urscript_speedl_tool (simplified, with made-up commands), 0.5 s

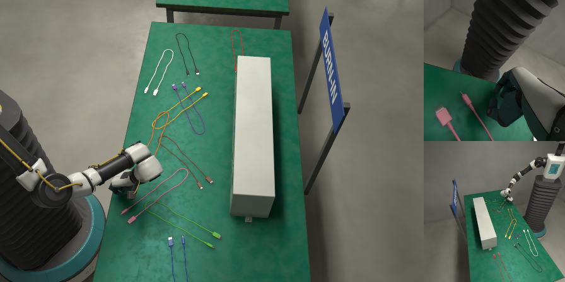R -283 1330 676, -5 99 -13, -94 -1 33, 3, tips 18 34 105, 18 59 106, 6 44 74, -10 41 65, -21 39 59. Base. Camera 1344, 3 82 57, 100 -3 0

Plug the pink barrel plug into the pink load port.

speedl(in_tool([-0.006, 0.002, 0.032, 0.00, 0.00, 0.00]), a=5)
rq_move(240)
set_thumb([-0.001, -0.018, 0.010])
set_index([-0.004, 0.023, 0.011])
set_middle([0.000, 0.000, 0.006])
set_ring([0.000, 0.001, 0.005])
set_little([0.001, 0.000, 0.004])
set_base([0.000, 0.000, 0.000])
